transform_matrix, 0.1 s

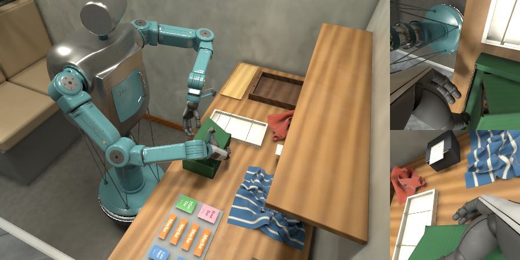R 577 -3 94, -29 89 -35, 78 1 -62, 78, tips 15 0 124, 21 93 126, 4 93 125. L 452 10 93, 57 -64 -52, 68 0 74, 29, tips 17 -26 124, 21 -70 125, 4 -70 125. Base. Camera 817 -763 965, -30 64 -71, 90 43 0
right matrix: 0.549 0.784 -0.291 0.577 0.458 0.009 0.889 -0.003 0.699 -0.621 -0.354 0.094; gripper: 0.078; thumb: 0.015 0.000 0.124; index: 0.021 0.093 0.126; middle: 0.004 0.093 0.125
left matrix: 0.469 0.678 0.566 0.452 0.768 0.004 -0.640 0.010 -0.436 0.735 -0.519 0.093; gripper: 0.029; thumb: 0.017 -0.026 0.124; index: 0.021 -0.070 0.125; middle: 0.004 -0.070 0.125
base: 0.000 0.000 0.000

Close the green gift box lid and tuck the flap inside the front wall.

right matrix: 0.550 0.782 -0.292 0.576 0.460 0.008 0.888 -0.003 0.697 -0.623 -0.355 0.093; gripper: 0.077; thumb: 0.014 0.000 0.124; index: 0.021 0.092 0.125; middle: 0.003 0.093 0.125
left matrix: 0.466 0.680 0.567 0.454 0.769 0.005 -0.639 0.011 -0.437 0.733 -0.521 0.094; gripper: 0.033; thumb: 0.019 -0.021 0.125; middle: 0.003 -0.070 0.125
